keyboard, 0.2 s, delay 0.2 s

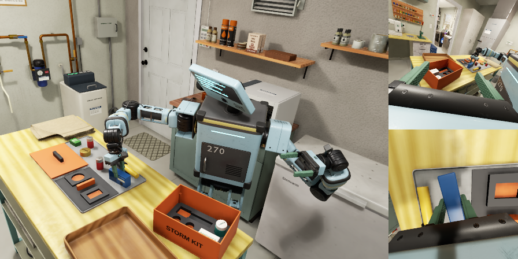R -306 851 1116, 15 99 -9, -54 1 -84, 36. L 442 586 905, -98 8 -16, -16 -4 99, 110. Base. Camera 1890, 4 45 89, 100 -9 0

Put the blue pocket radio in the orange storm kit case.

R> r19 k1 j1 x9
